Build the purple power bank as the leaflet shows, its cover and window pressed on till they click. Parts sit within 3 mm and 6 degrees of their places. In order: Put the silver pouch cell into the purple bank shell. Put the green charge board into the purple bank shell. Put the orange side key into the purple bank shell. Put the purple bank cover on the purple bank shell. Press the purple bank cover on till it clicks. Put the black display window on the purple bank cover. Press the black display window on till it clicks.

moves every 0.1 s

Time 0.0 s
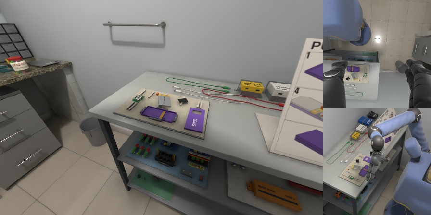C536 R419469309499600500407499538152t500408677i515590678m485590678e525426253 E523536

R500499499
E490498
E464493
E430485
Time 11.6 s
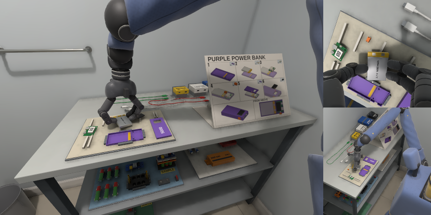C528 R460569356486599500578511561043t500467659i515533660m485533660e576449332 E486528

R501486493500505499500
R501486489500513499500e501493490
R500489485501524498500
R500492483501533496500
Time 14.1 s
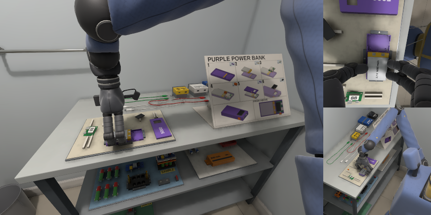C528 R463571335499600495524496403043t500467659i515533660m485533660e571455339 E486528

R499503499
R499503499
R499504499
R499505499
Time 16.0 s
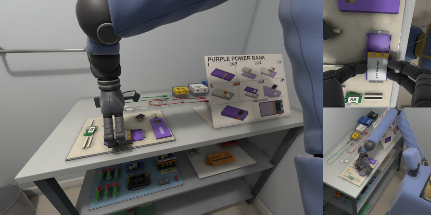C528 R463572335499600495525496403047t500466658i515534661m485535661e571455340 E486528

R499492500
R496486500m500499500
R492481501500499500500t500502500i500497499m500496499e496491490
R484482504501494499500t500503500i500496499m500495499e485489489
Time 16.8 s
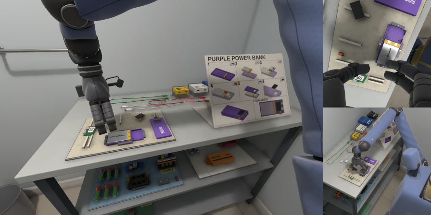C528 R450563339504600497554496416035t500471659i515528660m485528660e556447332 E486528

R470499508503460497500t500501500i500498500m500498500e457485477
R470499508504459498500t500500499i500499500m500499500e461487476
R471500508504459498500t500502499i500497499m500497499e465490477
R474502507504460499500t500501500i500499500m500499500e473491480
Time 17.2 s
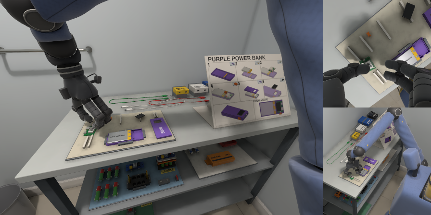C528 R438564343507600506592495461033t500471658i515527660m485527660e539441322 E486528

R478504505504463500500t500502500i500499500m500498500
R487505502504472500500t500500501m500500501
R495505500503482501500t500502500i500498500m500498500
R499503499501491501500t500500501i500500501m500500501
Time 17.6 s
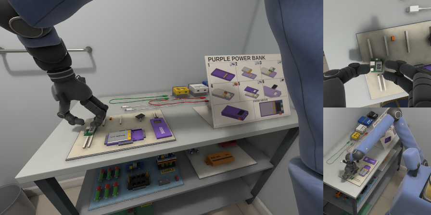C528 R432566345504599513600495502030t500473658i515526659m485526660e533439317 E486528

hold
Rt500499500m500501500
R499499499
R499500499
R499505496502500501500
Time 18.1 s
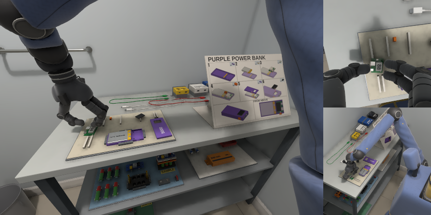C528 R432566345503599513600496505031t500473658i515526660m485526660e534440317 E486528

R499510494503499501500
R499510495
R499507498
R499505500
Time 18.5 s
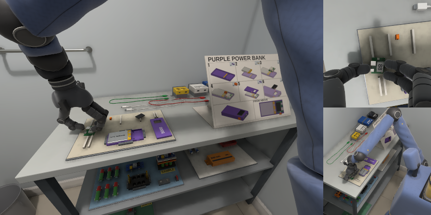C528 R432571344502599516600497505031t500472658i515526660m485526660e533440318 E486528

R499504500
hold
hold
hold
Rt500505500i500495500m500495500
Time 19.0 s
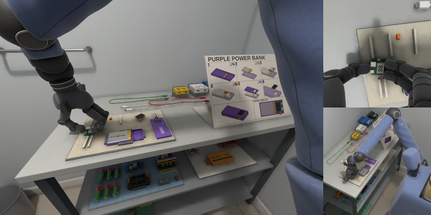C528 R431572344502599516600497505031t500472658i515526660m485526660e532441319 E486528

hold
Rt500505500i500495500m500495500
Rt500500499i500499499m500499499
Rt500502498i500497498m500498498
Rt500504497i500496497m500497498
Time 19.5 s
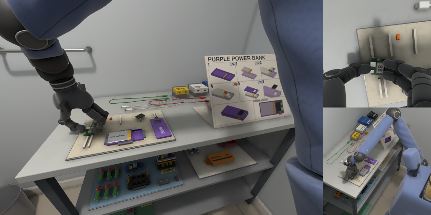C528 R431572344502599516600497505027t500474659i515523660m485523660e532441319 E486528

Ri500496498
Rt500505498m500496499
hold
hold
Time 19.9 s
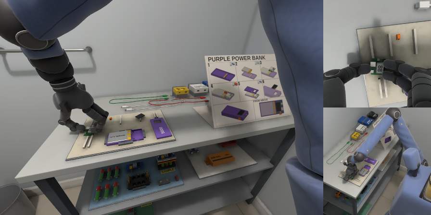C528 R431572344502599516600497505027t500474659i515523660m485523660e532441319 E486528

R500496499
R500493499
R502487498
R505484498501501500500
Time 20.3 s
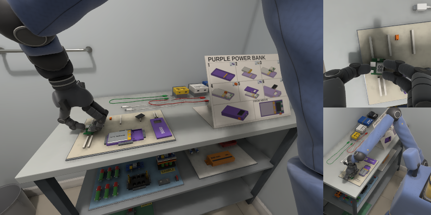C528 R432569344502599516600497505026t500474659i515523660m485523660e534440318 E486528

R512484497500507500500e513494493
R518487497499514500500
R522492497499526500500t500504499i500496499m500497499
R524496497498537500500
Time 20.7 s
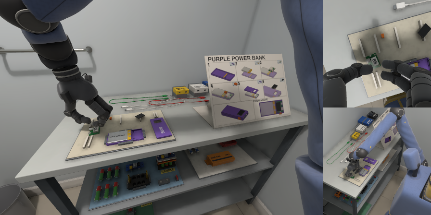C528 R439564343504599514599498484018t500479657i515519659m485520659e540438317 E486528

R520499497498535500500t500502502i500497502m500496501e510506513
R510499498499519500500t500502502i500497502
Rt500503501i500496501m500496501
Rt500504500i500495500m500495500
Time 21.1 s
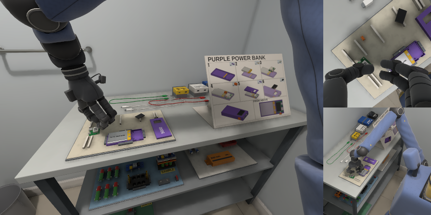C528 R445564343508599510589498454011t500482659i515516660m485516660e544440320 E486528

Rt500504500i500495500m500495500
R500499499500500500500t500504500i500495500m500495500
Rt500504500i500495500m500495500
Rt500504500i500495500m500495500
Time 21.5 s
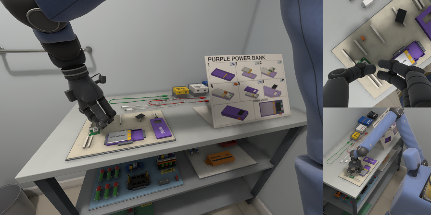C528 R445564343508599510589498454000t500487659i515510660m485510660e544440320 E486528

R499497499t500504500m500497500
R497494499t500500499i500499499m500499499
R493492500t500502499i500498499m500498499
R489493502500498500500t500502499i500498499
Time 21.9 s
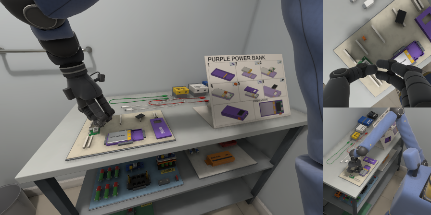C528 R444562343508599510589498454000t500490658i515507660m485507659e543439319 E486528

R484495504499493500500t500496500i500505500m500505500
R481499504498484500500t500487501i500515501m500515501
R482504504495472500500t500483502i500519501m500519501
R486508503494463499500t500487501e491502501
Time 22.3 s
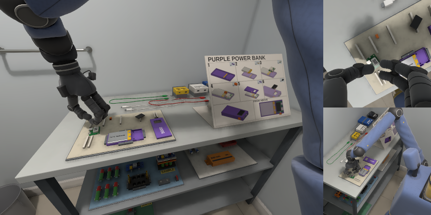C528 R437562345506600508597496476017t500479659i515518660m485518660e538440319 E486528

R491511502493460499500e491500498
R495511500494462499500t500498499
R498509500496471499500
R500505500498482499500
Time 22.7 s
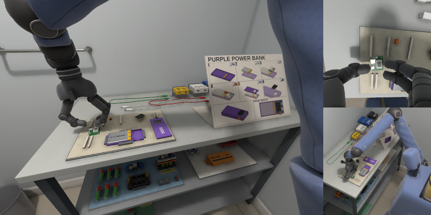C528 R434567346506600503596494529030t500473659i515525660m485526660e534440317 E486528

R500501499499492499500
hold
R499499499
hold
R499500499
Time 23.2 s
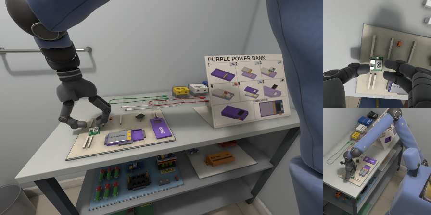C528 R434567346506600502593493536030t500473658i515526660m485526660e534440317 E486528

R499503498
R500506498
R500508498501500501500
R500508498
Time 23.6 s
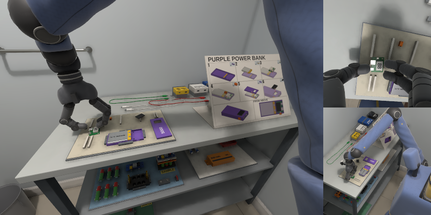C528 R434570345506600503593494535030t500473658i515526660m485526660e534440318 E486528

R500506498
R499505498
R499504499
R499503499
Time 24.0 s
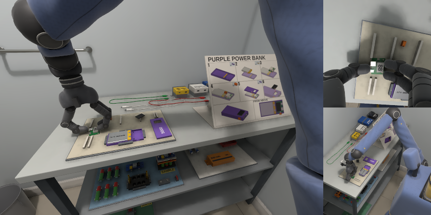C528 R434573345505600503593494535030t500473658i515526660m485526660e533441320 E486528

hold
R499500499
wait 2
Rt500507500i500495500m500495500
hold
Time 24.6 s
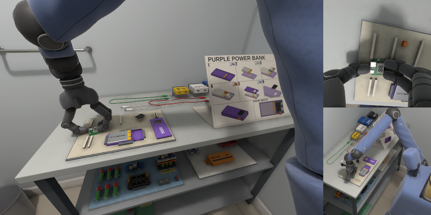C528 R434573345505600503593494535028t500474659i515525660m485525660e533442320 E486528

Ri500495500m500495500
Rt500501498i500498498m500499499
R500500499t500503497i500496497m500497498
Rt500505497i500495497m500496498
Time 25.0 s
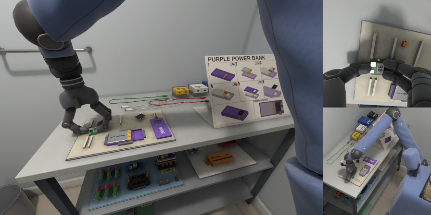C528 R434573345505600503593494535027t500475659i515524661m485524660e533442320 E486528

hold
Ri500496498
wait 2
R499497499
R499494499
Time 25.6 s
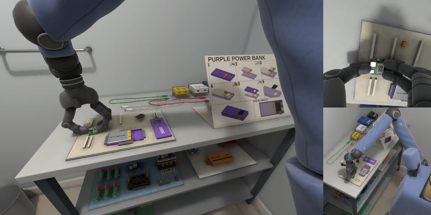C528 R434573345505600503593494535026t500475659i515524661m485524660e533442320 E486528

R500488499
R502484498
R508482497500506500500
R513484497500514499500
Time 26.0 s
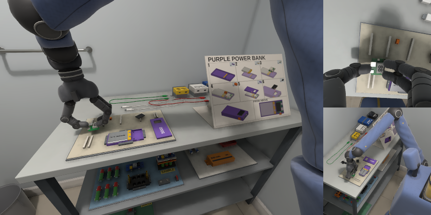C528 R437566345505600503595494530026t500475659i515524661m485524660e537440318 E486528

R518488497500526499500e518500505
R520493496500537500500e522505512
R522497496500543500500e525509518
R522499496500545499500
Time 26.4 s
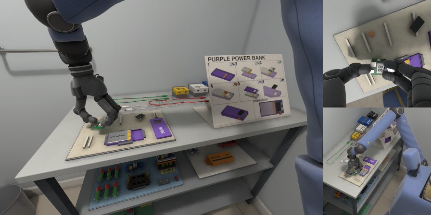C528 R446564344506600499597494476026t500475659i515524661m485524660e546441322 E486528

R522499496500546499500
R521499495500546499500
R522499495500546499500e529513518
R522499495500546499500e530512515
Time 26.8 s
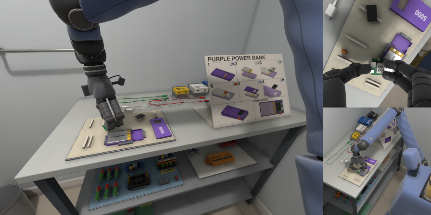C528 R455564342504600495560494420026t500475659i515524661m485524660e559446331 E486528

R523499495500546499500e532514516
R522499495500546500500e533516516
R522499495500546500500e533516514
R523499495500546499500e533515511
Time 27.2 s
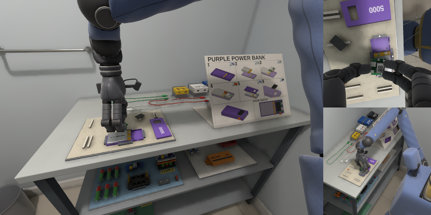C528 R465564340500600493496493400026t500475659i515524661m485524660e573453337 E486528

R522499495500546499500e532515509
R522500496500546499500e532515508
R522502496500546500500e531515507
R521504495500546500500e529514506
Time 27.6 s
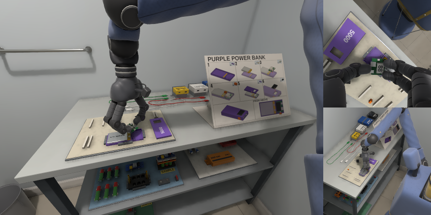C528 R475565339496600495434493425026t500475659i515524661m485524660e587458340 E486528

R516508495500544499500e522514507
R510511497500540499500e513513508
R504510498500531499500e507510508
R501506498500520500500e504507506
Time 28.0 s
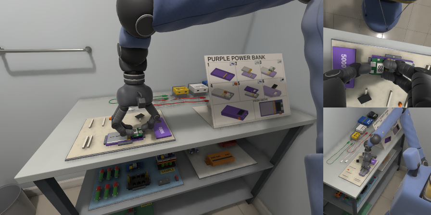C528 R479569338494600497405493468026t500475659i515524661m485524660e593463342 E486528

R499502499500510500500
hold
hold
R499501499502500501500
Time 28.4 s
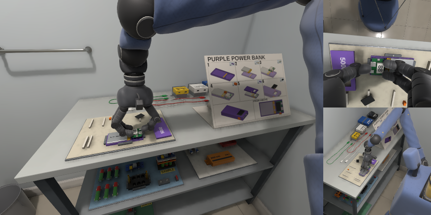C528 R478569338494600497404493474026t500475659i515524661m485524660e593464343 E486528

R500503499503500501500
R500503499
R499502499
R499502499
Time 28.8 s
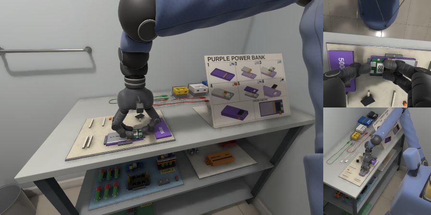C528 R478571338493600500404493474026t500475659i515524661m485524660e593464343 E486528

hold
R500500499
hold
Rt500506497m500497499
hold
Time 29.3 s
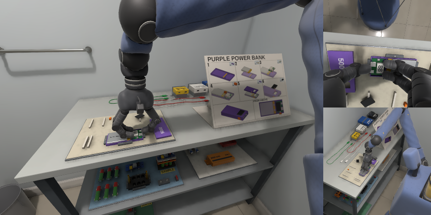C528 R479572338493600500404493473026t500475659i515524661m485524660e593465344 E486528

hold
R499500499
Rt500504497i500497498m500498499
Rt500501499i500499499m500499499
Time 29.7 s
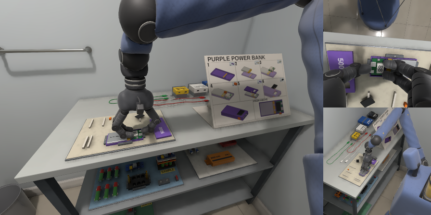C528 R478572338493600500404493473026t500475659i515524660m485524660e593465344 E486528

Rt500499500i500501500m500501500
Rt500498500i500502500m500502500
hold
hold
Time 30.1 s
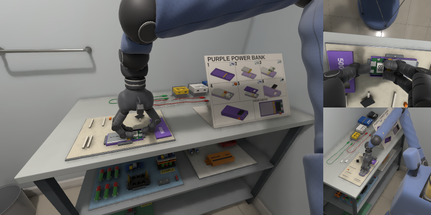C528 R478572338493600500404493473030t500473659i515526660m485525660e593465344 E486528

hold
R499498499
R499495499i500501501
R499491499
R499488499500499500500t500505500i500496500m500495500
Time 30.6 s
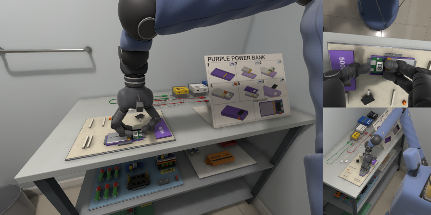C528 R478569338493600500404493473030t500473659i515526661m485525660e593464343 E486528

R497486501500494500500i500494499
R494486504500487500500i500494499m500495500e498493494
R490488507500474500500t500503500i500495500m500495500e494493495
R488491508501463500500i500495500m500495500e490494497
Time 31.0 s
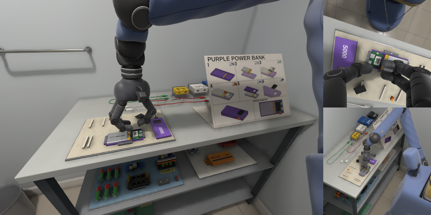C528 R475564341493600498415493447018t500479659i515519660m485519660e592461341 E486528

R487495509500457500500t500503500m500497500e488495499
R486496510500454501500t500499500i500499500m500499500e485494499
R485497510500454501500t500501499i500498499m500498499e483493498
R486498510500454501500t500502500i500499500m500499500e481492497
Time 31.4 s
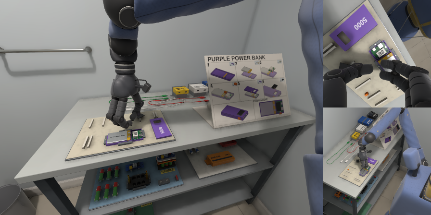C528 R470563345495600493466492406014t500480658i515516660m485516660e585458340 E486528

R486499509500453501500t500502499m500499499e479491496
R486499509500453501500t500503499i500498499m500498499e478489495
R486499510501453501500t500501500i500501500m500501500e475488493
R486499510500454501500i500501500e474488491
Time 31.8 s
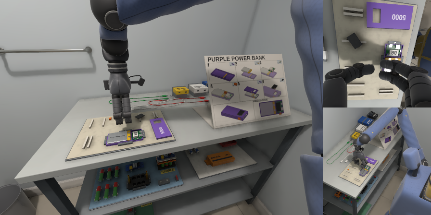C528 R464564350499600491534492406011t500482658i515516660m485516659e575453337 E486528

R486499509500454501500e473488489
R486499509500454501500e472487487
R486499509500453500500e470486486
R486499509500453500500e470486484
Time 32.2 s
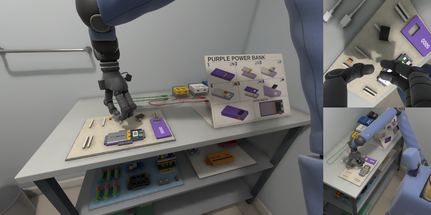C528 R459563354505600492586492449012t500482658i515517660m485517660e563447331 E486528

R486499509500454501500e471486482
R487499509500454501500
R487498510499453500500
R486499509499453500500
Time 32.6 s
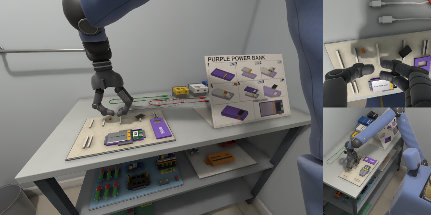C528 R453564359509599495599492515012t500482658i515517660m485517660e550441323 E486528

R485499509500454500500e472489478
R487500509500454500500e474489477
R487500509500454500500e476491479
R487501509500454500500e480494485
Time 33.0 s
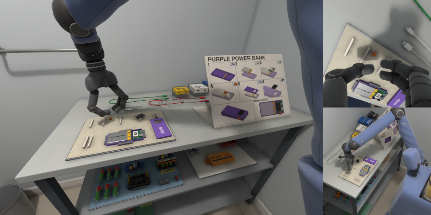C528 R448564363510599501567492574012t500482658i515517660m485517660e538437314 E486528

R490504507500455500500e492503503
R492507504500458500500e504512522
R496507502499468500500e509513525
R499504500500480500500e505507513
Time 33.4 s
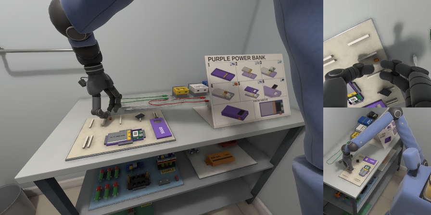C528 R445567365508600506519493598012t500482658i515517660m485517660e537439318 E486528

R500500498500490500500
hold
hold
hold
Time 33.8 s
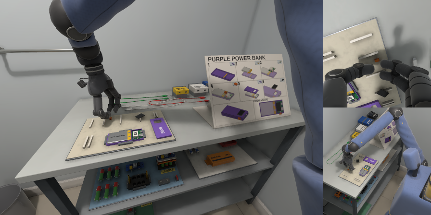C528 R445567365508600506514493599012t500482658i515517660m485517660e538440319 E486528

R499500499
hold
hold
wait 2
R499503499
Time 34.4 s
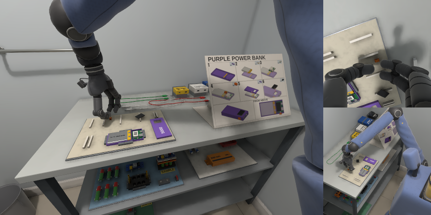C528 R445567365508600506514493599012t500482658i515517660m485517660e538440319 E486528

R499506499501500500500
R500508499
R500507499
R500506499500501500500
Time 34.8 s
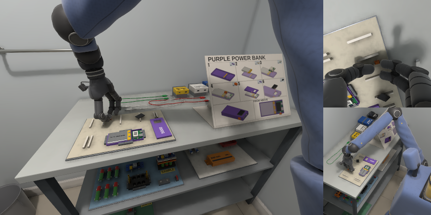C528 R445571365508599507514492599012t500482658i515517660m485517660e538441320 E486528

R499506499
R499505498
R499503498
R500501499
